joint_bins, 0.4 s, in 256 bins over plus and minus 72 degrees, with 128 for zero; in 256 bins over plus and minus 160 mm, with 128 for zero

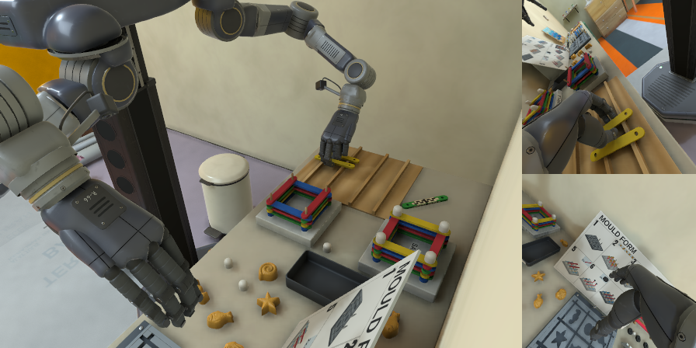R joints 98 74 -53 103 82 -92 -3, 371 -472 1053, 0 0 -100, 100 0 0, 96, tips 15 -12 123, 21 106 124, 4 106 125, -13 107 122, -28 104 102. L joints 63 76 -108 91 113 -63 -83, 395 199 806, 0 1 -100, 19 98 0, 15, tips 15 -32 124, 24 -62 125, 6 -61 126, -10 -41 66, -21 -39 59. Torso joints 546. Base. Camera 629 -660 1397, -38 72 -58, 90 43 -7

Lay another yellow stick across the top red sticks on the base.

128 128 128 128 128 128 128 255 128 128 128 128 128 128 128 128 128 128 128 128 128 128 128 128 130 130 130 129 127 130 30 128 128 128 128 126 128 128 127 128 128 128 128 128 128 128 128 128 128 128
